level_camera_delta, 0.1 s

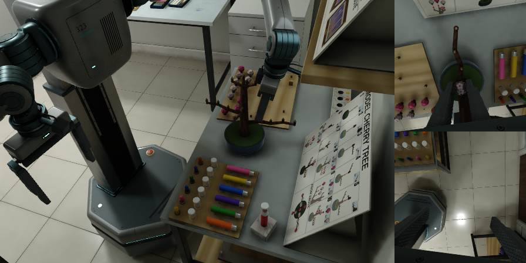R -372 581 463, 0 100 0, -56 0 -83, 128. L 125 719 775, -19 98 5, -36 -2 -93, 25. Camera 868, -8 71 70, 99 11 0

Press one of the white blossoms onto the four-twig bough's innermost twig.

R500500500500500500500 L500497500500500500475
